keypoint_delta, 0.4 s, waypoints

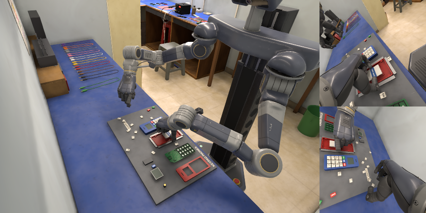R -115 567 752, 0 100 0, -14 0 -99, 28, tips 16 17 107, 16 77 108, 6 44 74, -10 40 66, -22 39 60. L 66 653 628, 3 100 2, 53 0 -85, 17, tips 17 -25 107, 17 -69 107, 6 -45 63, -10 -42 56, -22 -42 50. Base. Camera 673, 3 61 79, 100 -4 0

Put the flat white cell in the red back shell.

R500500500500500495501500504t500500500i500500500m500500500r500500500l501500500 L496502498502498516519499491t500496498i501505498m500500500r500501501l501501501
